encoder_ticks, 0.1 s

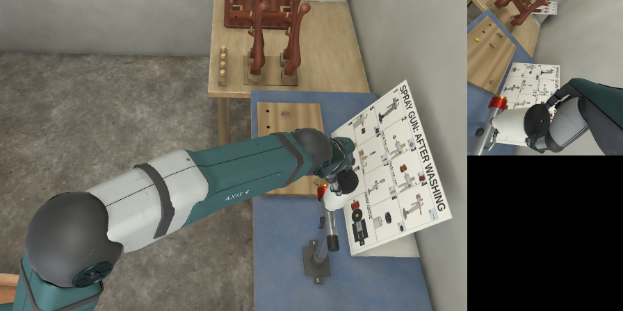R joints 48 20 93 23 -37, 475 -471 1141, -13 -39 -91, 94 -33 1, 33, tips 14 14 124, 15 80 126, 6 45 63. Torso joints 650. Base. Camera 38 -293 1831, 55 7 -83, 16 -99 2
2593,2276,3104,2314,1628,33,14,14,124,15,80,126,6,45,63,650,0,0,2048

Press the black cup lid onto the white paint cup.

2593,2277,3102,2315,1627,18,15,31,122,16,63,123,6,45,63,650,0,0,2048
